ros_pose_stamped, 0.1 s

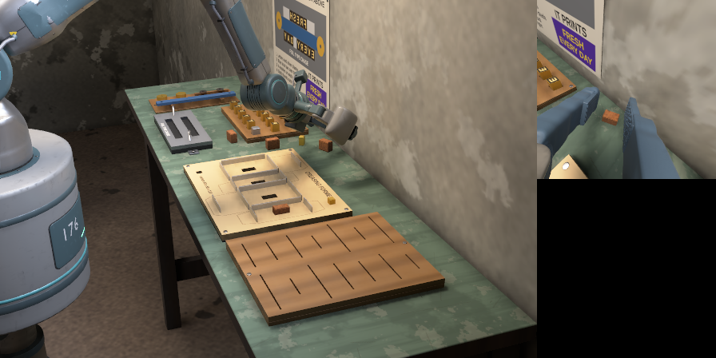R 612 467 56, 51 69 -52, 80 -60 0, 43. Base. Camera 681 -1115 651, -12 90 -42, 99 12 -3
pose: {position: {x: 0.6125, y: 0.4669, z: 0.0556}, orientation: {x: -0.780, y: -0.391, z: -0.434, w: 0.221}}
gripper: {position: 0.0426}
base: {forward: 0.0000, left: 0.0000, turn_left: 0.000}

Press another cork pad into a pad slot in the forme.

pose: {position: {x: 0.6199, y: 0.4718, z: 0.0517}, orientation: {x: -0.784, y: -0.368, z: -0.453, w: 0.212}}
base: {forward: 0.0001, left: 0.0000, turn_left: 0.000}
